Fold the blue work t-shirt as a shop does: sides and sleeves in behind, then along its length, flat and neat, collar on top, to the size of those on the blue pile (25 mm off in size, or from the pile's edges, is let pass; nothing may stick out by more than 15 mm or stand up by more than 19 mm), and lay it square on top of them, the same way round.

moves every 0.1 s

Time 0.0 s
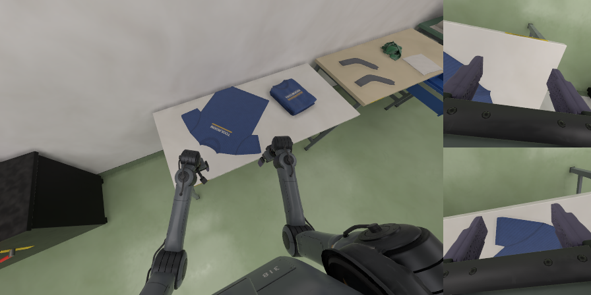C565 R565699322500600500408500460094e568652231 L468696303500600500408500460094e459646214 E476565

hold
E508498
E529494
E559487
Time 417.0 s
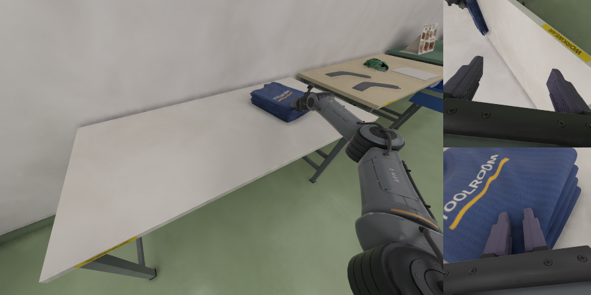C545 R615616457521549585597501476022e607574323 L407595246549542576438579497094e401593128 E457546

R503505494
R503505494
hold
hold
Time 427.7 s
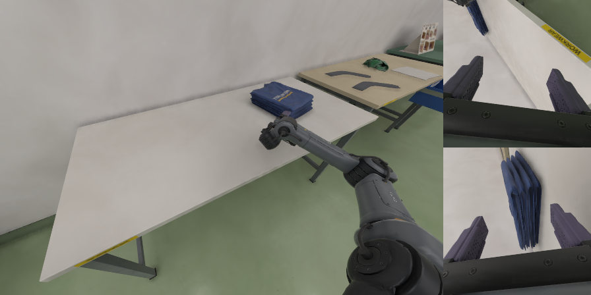C546 R581613406557518580490598485092e615598314 L407595246549542576438579496094e401593128 E457546

R499502500
hold
hold
hold
R497495497500499500500
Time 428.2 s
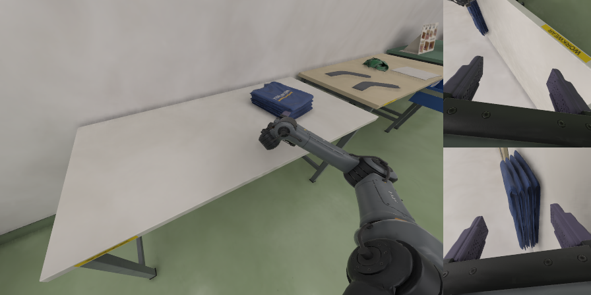C546 R581613406557518581490598485092e614598314 L407595246549542576438579497094e401593128 E457546

R495490495500498500500
R494488493499497501500e504507494
R493486492499496501500e505508492
R492484491499495500500e503510493
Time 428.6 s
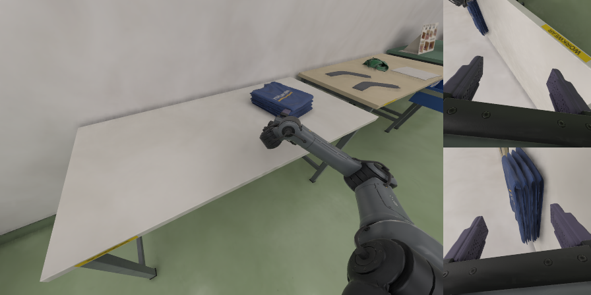C546 R578608403553519583490598484092e616601312 L407595246549542576438579497094e401593128 E457546

R491482490499495500500e499516493
R491481489499495501500e497518493
R491481489499495501500e496518493
R490481489499495501500e492520494
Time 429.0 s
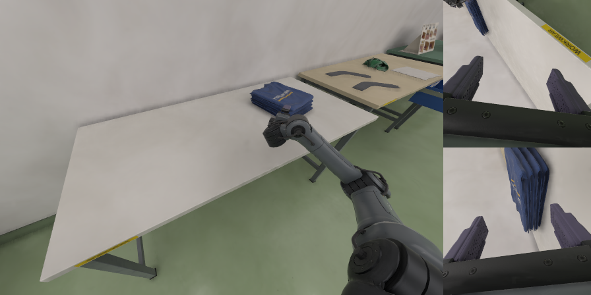C546 R574600398546521586490598481092e614609309 L407595246549542576438579497094e401593128 E457546

R490481489499495500500
R490480490499495500500
R491482490499495501500
R492483490499496501500
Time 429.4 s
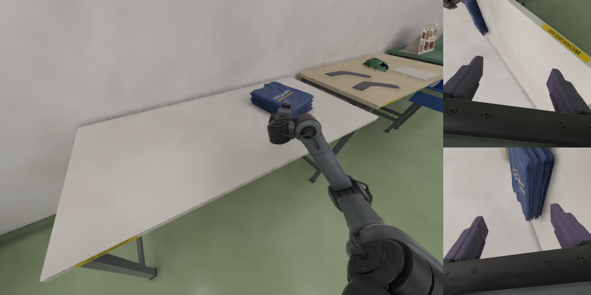C546 R570592394539523589491597479092e606620307 L407595246549542576438579496094e401593128 E457546

R493484491500497500500
R494487493500497500500
R495489494500497500500
hold
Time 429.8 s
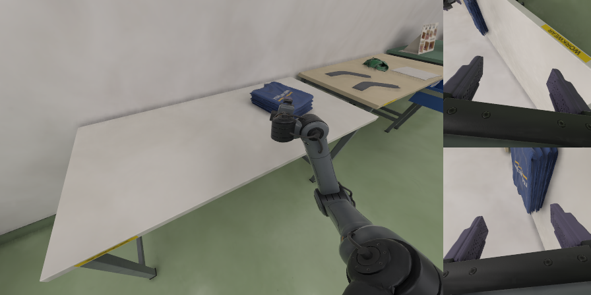C546 R567585390534524591492597477092e597627307 L407595246549542576438579496094e401593128 E457546

R499498499
R500500500500500500500
hold
hold
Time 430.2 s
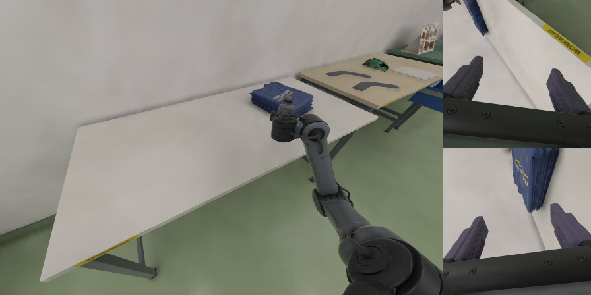C546 R567585390534524591492597477092e596627307 L407595246549542576438579497094e401593128 E457546

hold
hold
hold
hold
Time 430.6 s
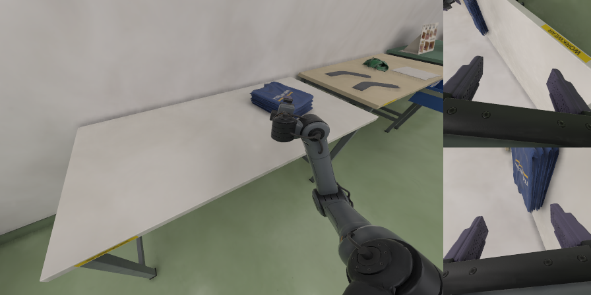C546 R567585390534524591492597477092e597627307 L407595246549542576438579496094e401593128 E457546

hold
hold
hold
hold
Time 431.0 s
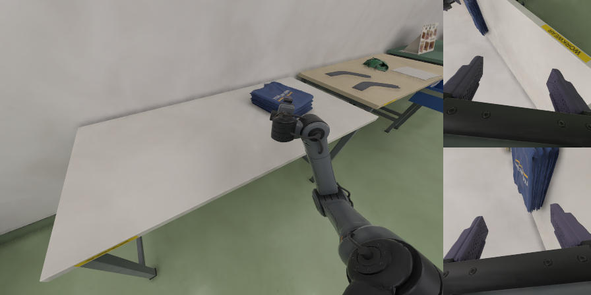C546 R567585390534524591492597477092e597627307 L407595246549542576438579496094e401593128 E457546

done
